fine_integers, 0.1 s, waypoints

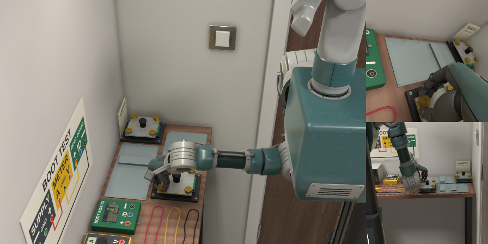R 418 -264 37, -1 -2 -100, 63 -77 1, 13, tips 10 32 123, 24 57 125, 8 64 126, -10 42 56, -22 42 50. Base. Camera 291 770 1108, 4 -78 -62, -100 -5 0
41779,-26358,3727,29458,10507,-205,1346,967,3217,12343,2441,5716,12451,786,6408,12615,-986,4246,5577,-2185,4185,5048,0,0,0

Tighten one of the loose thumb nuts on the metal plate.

41569,-26741,3757,29527,10209,-369,26,2664,5974,11164,2149,4860,12111,452,4148,11408,-1041,4130,5681,-2148,4187,5042,1,20,11
